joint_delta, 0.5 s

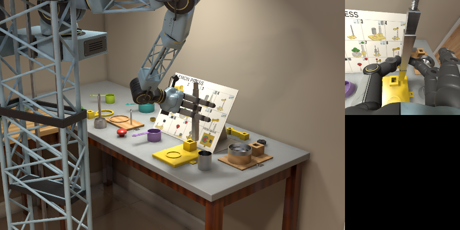R joints 90 77 18 137 -40 -77 49, 400 -386 224, 81 -43 -40, -46 -89 4, 10, tips 0 -13 174, 30 99 175, 0 20 176, -30 99 175. Torso joints 772. Base. Camera -1373 -1223 851, 84 44 -32, 47 -88 1

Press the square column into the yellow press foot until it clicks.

R485533513511522469463490t500536476i500500500m500445462r500500500 B500500500
